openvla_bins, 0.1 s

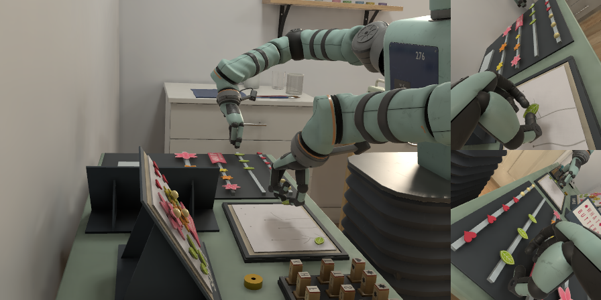R 24 -7 1257, -6 96 26, 16 26 -95, 12, tips 14 22 90, 14 57 91, 5 37 62. L 108 97 863, -6 96 27, 60 25 -76, 4, tips 15 -26 90, 15 -49 92, 6 -36 60. Base. Camera 1152, 5 -96 -26

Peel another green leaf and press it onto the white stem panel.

128 128 128 128 128 128 39 128 128 128 128 128 128 128 128 128 131 133 111 128 119 125 4 128 128 128 128 128 128 128 128 127 128 128 128
